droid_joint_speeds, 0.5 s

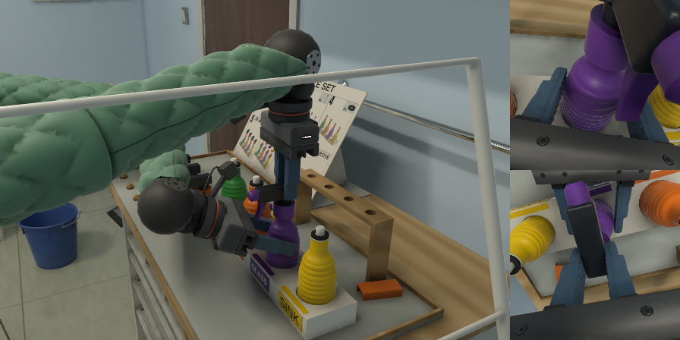R joints 100 44 -90 85 -83 97 -156, 885 -293 183, -1 1 -100, -30 95 1, 21. L joints 85 -2 -92 83 19 -91 -87, 880 -293 90, 91 10 -41, 11 -99 0, 57. Torso joints 569. Base. Camera 751 -969 498, 11 92 -38, 99 -12 0

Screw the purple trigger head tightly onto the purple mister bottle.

[-0.01, 0.01, 0.00, 0.00, 0.00, -0.02, 0.73, 1.00, 0.00, 0.00, 0.00, 0.00, 0.00, 0.01, -0.01, 0.57, 0.000, 0.000, 0.000, 0.000]
